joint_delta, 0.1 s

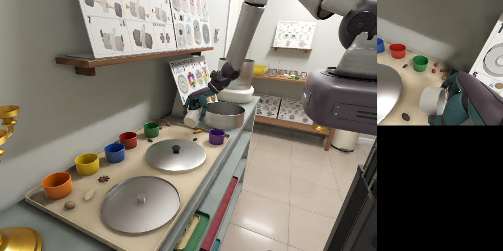R joints 32 60 -1 101 -75 -33 57, 527 -150 79, 2 32 -95, 100 -5 0, 37, tips 15 11 124, 15 82 125, 6 44 64, -10 41 57, -22 41 52. Torso joints 864. Base. Camera 199 620 400, 38 -84 -40, -90 -43 4

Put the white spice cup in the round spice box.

R458455458543609544365485t501515499i501486498m500501499r500501498l500500500 B500500500
